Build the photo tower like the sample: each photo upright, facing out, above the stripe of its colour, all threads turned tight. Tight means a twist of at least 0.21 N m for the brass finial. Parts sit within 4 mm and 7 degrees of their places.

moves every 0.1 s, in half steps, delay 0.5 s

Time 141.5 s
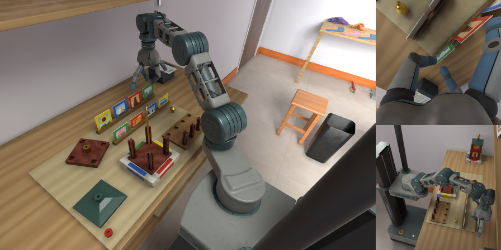C543 R466633470499600498417501556017t500482657i621500640m500518657r378500639e508568413

R500502500500500500500
Ri503500497
Ri503500497r497500497
Rt500508500i503500497m500495500
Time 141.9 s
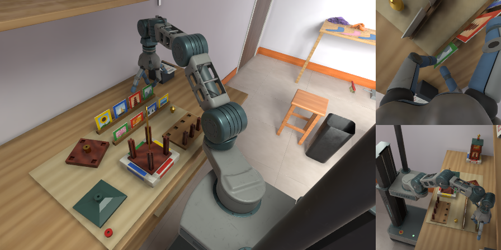C543 R465639470498600497417500556017t500482657i620500641m500518657r378500639e509569414

Ri503500498r497500497
Rt500509499m500495500
Rm500494499r497500498
Ri503500498m500494499
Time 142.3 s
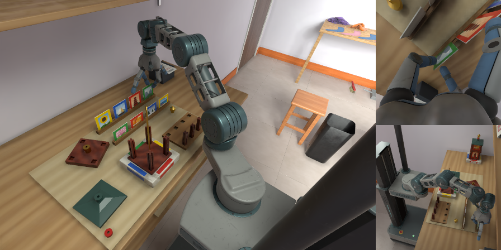C543 R465639470498600497417500556017t500482657i618500642m500518657r378500639e509569414

Ri503500498r497500498
Ri503500497m500494498r498500498
Ri504500497m500492497
Rt500502499m500491495
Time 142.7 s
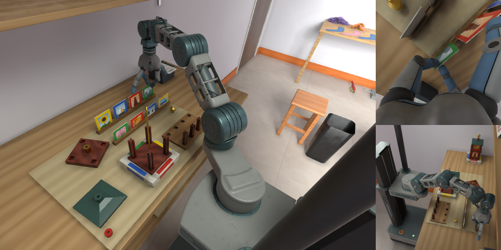C543 R465639470498600497417500556001t500492657i621500640m500511657r377500638e509569414

Rt500503499m500490494
Rt500505499m500491495
Rt500506498m500492495
hold
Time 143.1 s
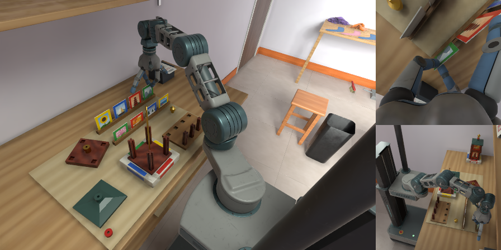C543 R465639470498600497417500556000t500491657i623500638m500509657r375500636e509569414

hold
R500486500
R500472500
R501470497
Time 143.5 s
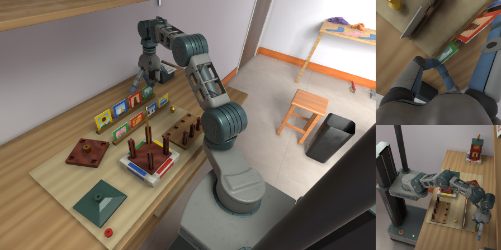C543 R465639470498600497417500556000t500491658i626500636m500508657r376500637e509569414

R503476492
R510480477502500499500
R518478458
R523466437503500497500e537442447
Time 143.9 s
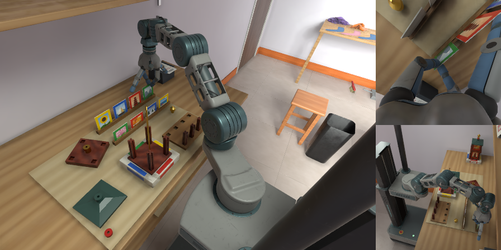C543 R465635470498600498417500556000t500492658i626500636m500509657r376500637e509568414

R523456422503496497500
R521448412501482497500
R517442412500464500500
R510440412499448498500
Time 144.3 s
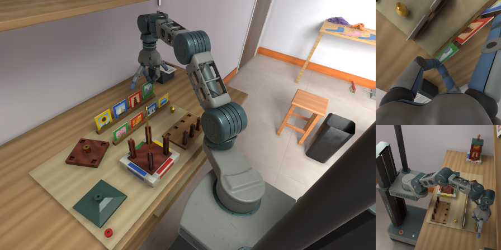C543 R467632466499600498417500556000t500492658i626500636m500509657r376500637e512562409

R507438413499440498500
R500434412497448499500
R495432412497464499500
R491430411497478499500
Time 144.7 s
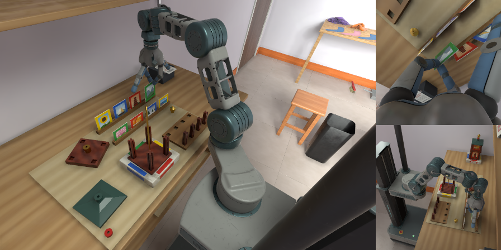C543 R471621448500600501411499545000t500492658i626500636m500509657r376500637e521550395

R486430411497486499500
R486432415499480498500
R485434418499466498500
R483442425499442498500
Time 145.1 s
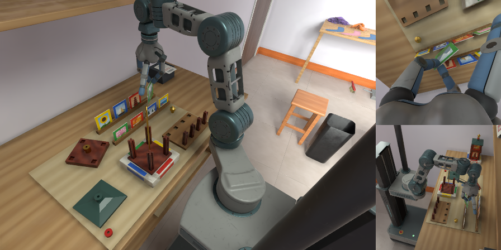C543 R472608430500600501401500512000t500492658i626500636m500509657r376500637e528544384

R481448430498420501500
R481454436498408501500
R482458438499404498500
R482464438499402498500
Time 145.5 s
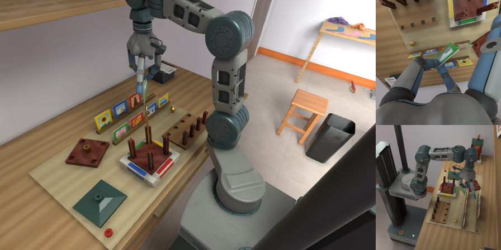C543 R470593412500600501400500495000t500492658i626500636m500509657r376500637e531542376

R482468438500404500500
R484472438500404500500
R484478438500404500500
R485492439499406498500
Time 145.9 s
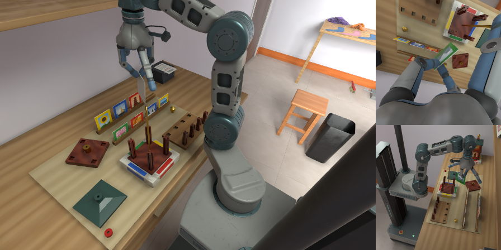C543 R465582396500600500428500430000t500492658i626500636m500509657r376500637e529541372

R490502442499408498500
R496518446498410501500
R501534452498410501500
R508550460500412500500
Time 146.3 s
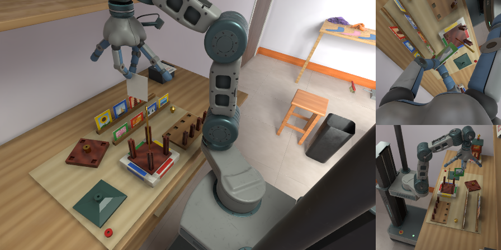C543 R462577383500600500490500400000t500492658i626500636m500509657r376500637e527541370

R513562469500416500500
R516568476498438501500
R519568484498466501500
R518560491500486500500
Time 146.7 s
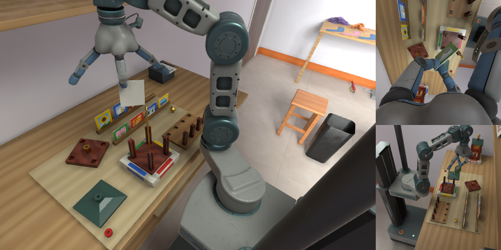C543 R461581373500600500547500412000t500492658i626500636m500509657r376500637e528541368

R515548494500494500500
R507534497
R504520500
R501510502
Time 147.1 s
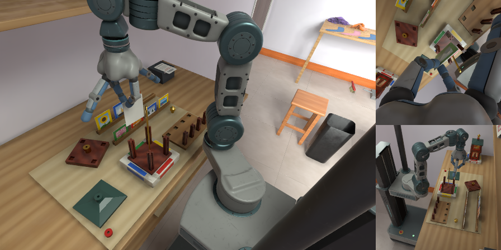C543 R464597368500600500582500442000t500492658i626500636m500509657r376500637e535541369

R500504500
hold
hold
hold
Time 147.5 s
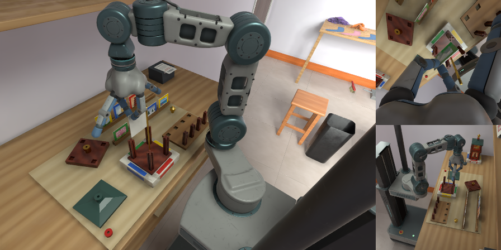C543 R466603367501600500583500444000t500492658i626500636m500509657r376500637e538541369

R498500501
R495502504
R493504505500498500500
hold
R500502500
R502504499
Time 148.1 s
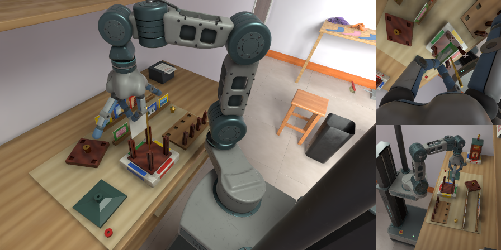C543 R466603367500600500583500444000t500492658i626500636m500509657r376500637e538541369

R501506502
R501506504
R504504505
R503504503
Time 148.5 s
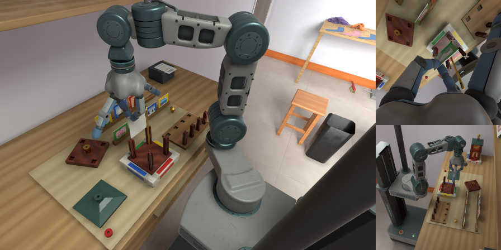C543 R465604368500600500583500444000t500492658i626500636m500509657r376500637e537541369

R500508500
R497510499
R499508498
hold
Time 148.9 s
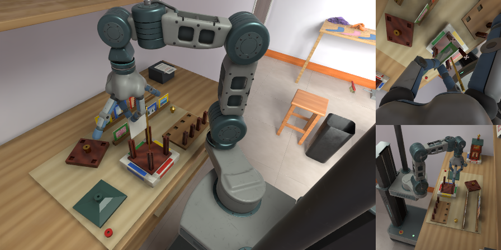C543 R465605368500600500583500444000t500492658i626500636m500509657r376500637e537541369

hold
hold
R496522495504500499500
R496544491507500495500
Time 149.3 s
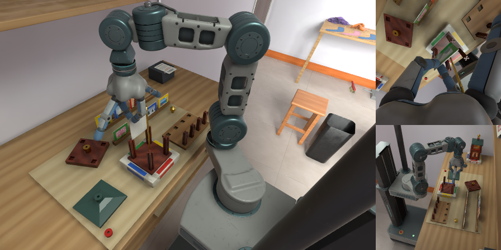C543 R465607368500600500583500444000t500492658i626500636m500509657r376500637e537541369

R497558493507500495500
R499560496
R502560499
R502554499
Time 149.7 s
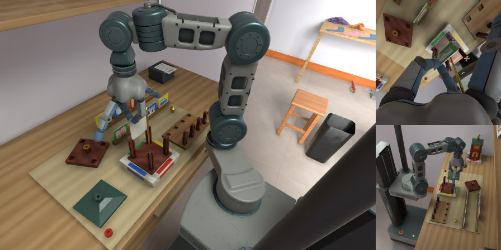C543 R465610368501600501583500444000t500492658i626500636m500509657r376500637e537541369

R499544498
R499530498
R500516500
hold
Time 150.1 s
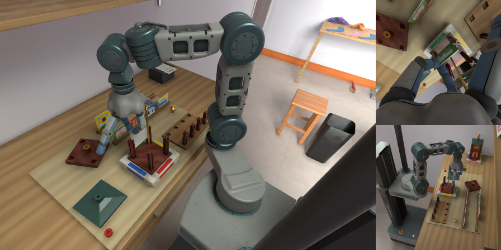C543 R465623367503600504583499444000t500492658i626500636m500509657r376500637e533541369

hold
hold
Rt500493500m500505501
hold
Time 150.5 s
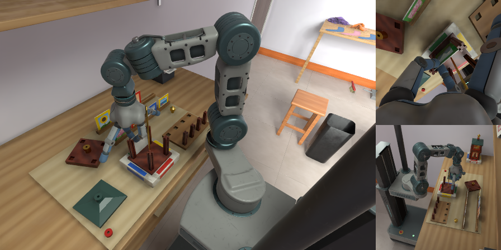C543 R465628367503600504583500444000t500492657i626500636m500508657r376500637e532541369

Rt500493499m500505500
Rt500495500m500505500
Rt500498501
Rt500500501
hold
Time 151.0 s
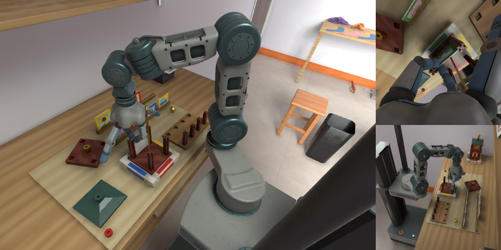C543 R465628367503600504583500444006t500487657i626500636m500512657r376500637e532541369

hold
hold
R500482500
R498466501500502500500
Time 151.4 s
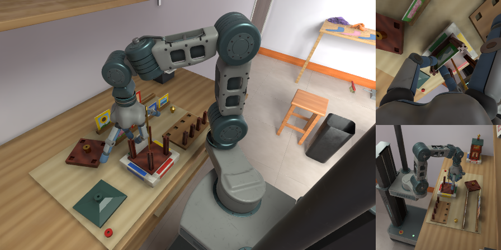C543 R465628367503600504583500444012t500484658i626500636m500516657r376500637e532541369

R494460507500514500500
R489464515500532500500
R479470534497554503500
R472474550496572506500
R472482565496584506500e483508517
R473490569497588503500e478510520
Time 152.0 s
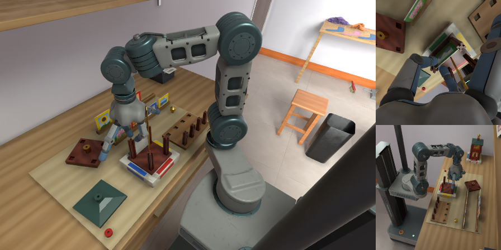C543 R465624367503600504582500443012t500484658i626500636m500516657r376500637e533541369

R481500572498592501500e477508518
R484506573500594500500e477506518
R486512574503594501500
R492514576503594501500
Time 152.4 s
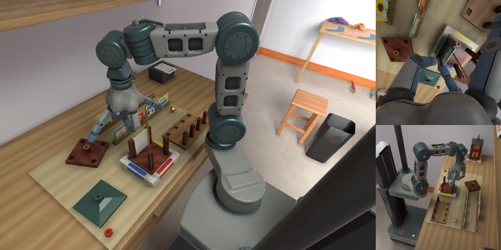C543 R460617375501600501551500414012t500484658i626500636m500516657r376500637e530542371

R492516576500594500500
R494518578500594500500
R495520579502592499500
R495520579502592499500
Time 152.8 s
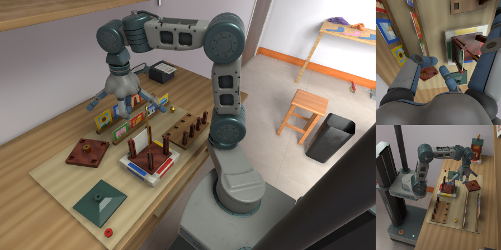C543 R456617390500600499486499401012t500484658i626500636m500516657r376500637e525543375

R495522579501590502500
R496522583501590502500
R496522588500588500500
R494524588502584499500
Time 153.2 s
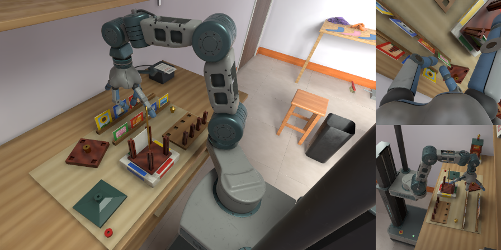C543 R455621407500600499426500433012t500484658i626500636m500516657r376500637e519545380

R495524590502576499500
R497522585501568502500e474536549
R497520574501554502500e482536546
R498516561499538503500
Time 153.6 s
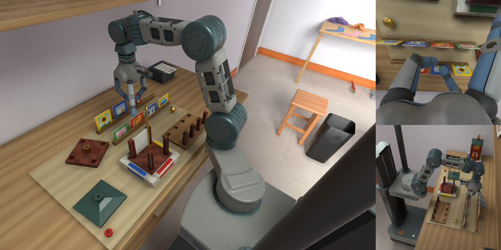C543 R454625424500600499400500493012t500484658i626500636m500516657r376500637e513549387

R498512544499520503500
R497512529
R497518514
R498526505501500502500
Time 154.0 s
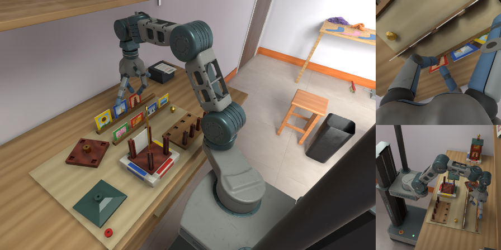C543 R453630442500600499411501545012t500484658i626500636m500516657r376500637e507557397

R501528502
R500524500498500501500
R499514498
hold
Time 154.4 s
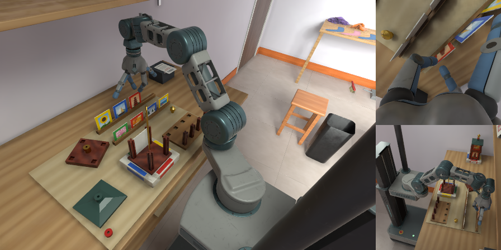C543 R452633451499600498417500556012t500484658i626500636m500516657r376500637e505561402

R502500499
hold
hold
Rt500508499m500495500
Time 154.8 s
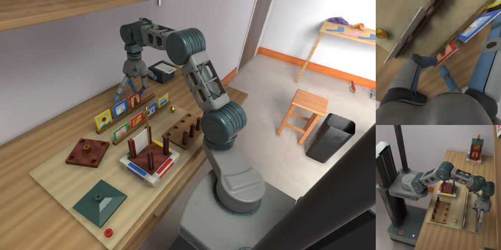C543 R452639451499600497417500556012t500484658i626500636m500516657r376500637e504562403

hold
Rm500495500
Rm500494499
Rm500496499
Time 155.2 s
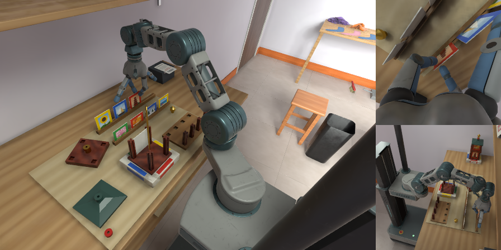C543 R453639451499600497417500556012t500485658i626500636m500516657r376500637e505562403

Rm500493498
Rt500501499m500492497
Rt500502498m500491496
Rm500490495
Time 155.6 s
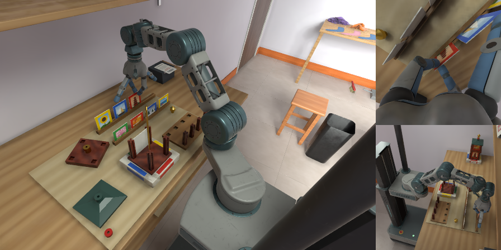C543 R453639451499600497417500556000t500492657i626500636m500510657r376500637e505562403

Rt500505497m500492495
Rt500507497m500494496
hold
hold
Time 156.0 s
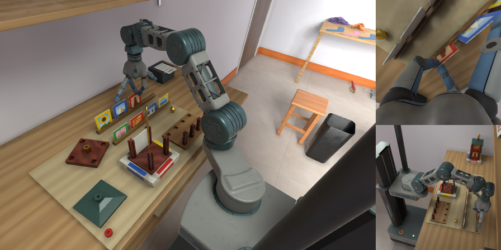C543 R453639451499600497417500556000t500490657i626500636m500508657r376500637e505562403

R500484500
R500472500
R499470498
R502478493
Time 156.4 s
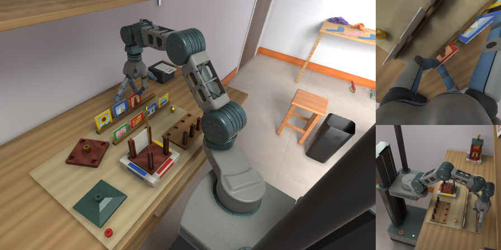C543 R453639451499600497417500556000t500492657i626500636m500508657r376500637e505562403

R506482478502500499500
R514480460
R524470441504500499500
R533460431503500497500
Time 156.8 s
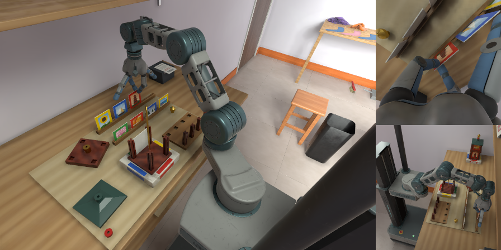C543 R453635451498600497417500556000t500492657i626500636m500509657r376500637e505561403

R542448426
R548440425
R552434430
R555430433
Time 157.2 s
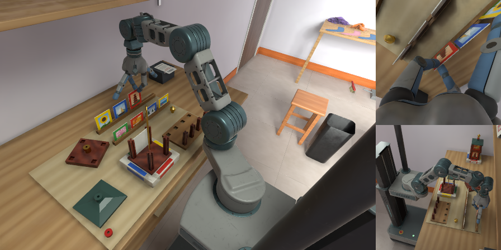C543 R455630443499600499417499556000t500492657i626500636m500509657r376500637e509555396

R556430435
R559430436
R558432434
R557434432e566494461
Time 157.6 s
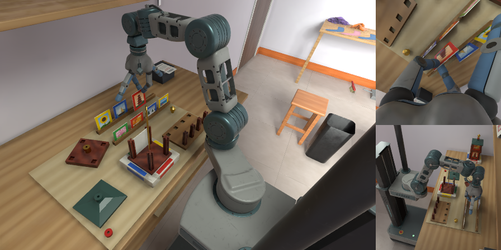C543 R465618428499600500417499556000t500492657i626500636m500509657r376500637e522545384

R553442427e565498463
R549452423e561502465
R540468415
R531482410
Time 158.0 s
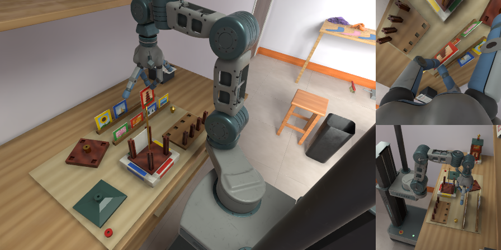C543 R478602412499600500417499556000t500492657i626500636m500509657r376500637e536541373

R523496405
R515508402499500498500
R506518405
R500526414
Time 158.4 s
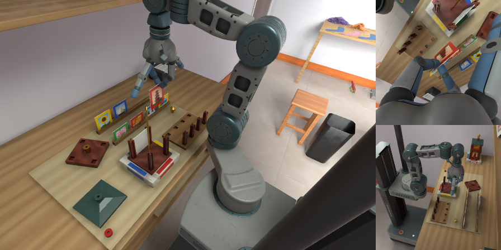C543 R487593396499600500417499556000t500492657i626500636m500509657r376500637e550541365

R495528429
R492526443
R493522460
R496518474
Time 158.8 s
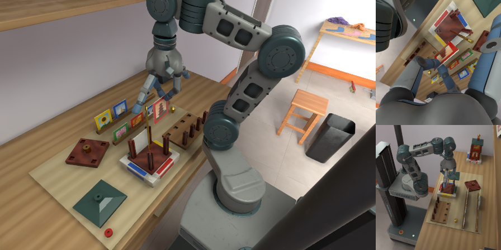C543 R490595378500600501417499556000t500492657i626500636m500509657r376500637e559545362

R499514486
R498512494
R499508498
R500504500
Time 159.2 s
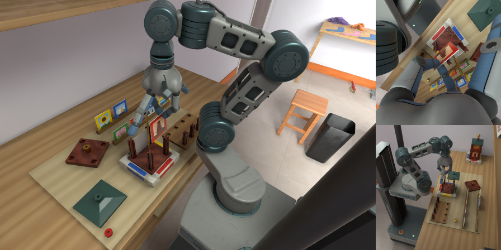C543 R489601365500600500417500556000t500492657i626500636m500509657r376500637e560547364

hold
hold
hold
R500500500e498496507
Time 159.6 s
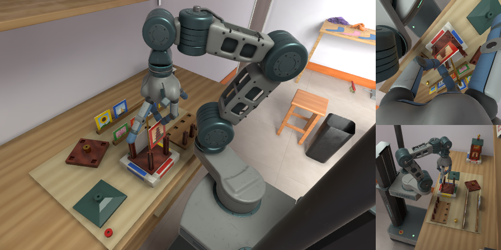C543 R489603364500600500417500556000t500492657i626500636m500509657r376500637e560548365

R500502500500498500500e500494511
R502506499e501496508
R502508499
R499508498
R496504495
R496504495
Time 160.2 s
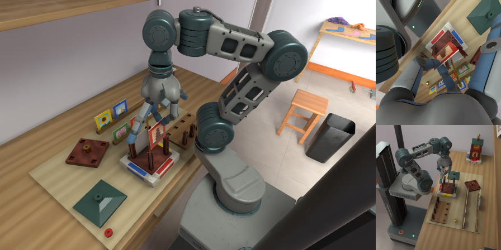C543 R489603364500600500417500556000t500492657i626500636m500509657r376500637e560547366

R499506496
R500508500
R501508502
R501508502
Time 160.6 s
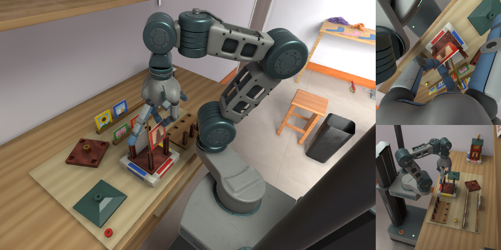C543 R489605364500600500417500555000t500492657i626500636m500509657r376500637e560547367

hold
hold
hold
R504520505495500504500
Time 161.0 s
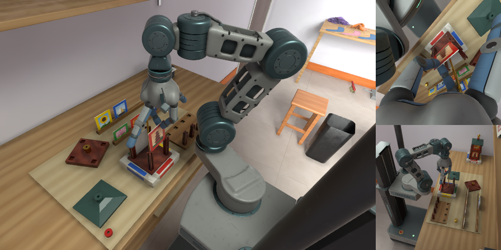C543 R488606363500600500417500555000t500492657i626500636m500509657r376500637e560547367

R507542508491500506500
R509558505491500506500
R503562501e507498506
R500560500e500498511
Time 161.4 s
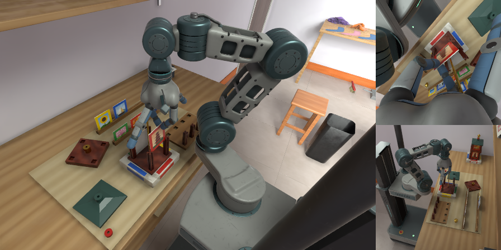C543 R488607363500600500417500555000t500492657i626500636m500509657r376500637e560547367

R501554502e495496509
R501544502e494496507
R500532500e494496507
R500516500e498498505
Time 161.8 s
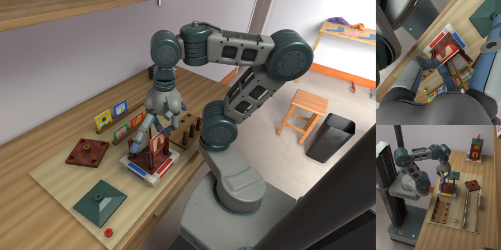C543 R489618364497600495417500555000t500492657i626500636m500509657r376500637e563547365

hold
hold
Rt500491501m500505500
Rt500493499
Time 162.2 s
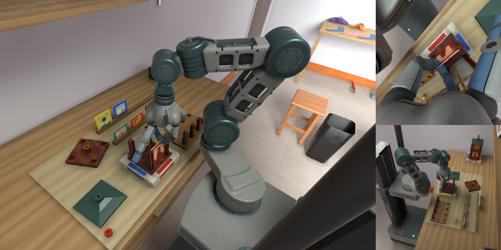C543 R489628364497600495417500555000t500492657i626500636m500509657r376500637e562546366

Rt500493499m500505500
Rt500495501m500505501
Rt500498502
hold
Rt500501500
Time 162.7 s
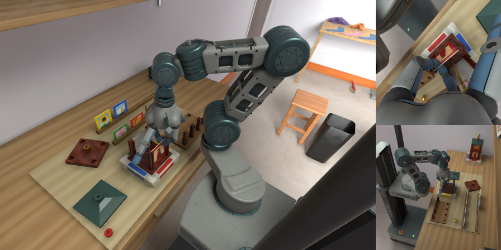C543 R490628364497600495417500555005t500487657i626500636m500511657r376500637e562546367

hold
Rt500501500
hold
hold
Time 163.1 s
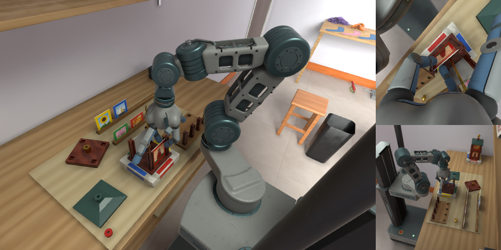C543 R489628364497600495417500555013t500484658i626500636m500516657r376500637e562546367

R500482500
R500464500
R503456503
R506454509501500497500
R503442518505500496500
R496434527509500494500
R484442534
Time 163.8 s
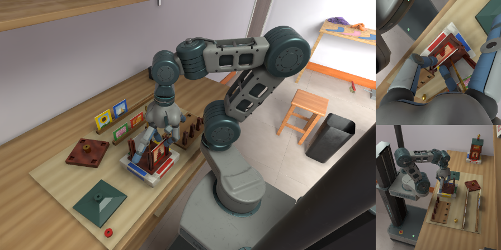C543 R489624364497600496417500555013t500484658i626500636m500516657r376500637e563546367

R469458542503500497500
R450480554
R434502561
R425522566
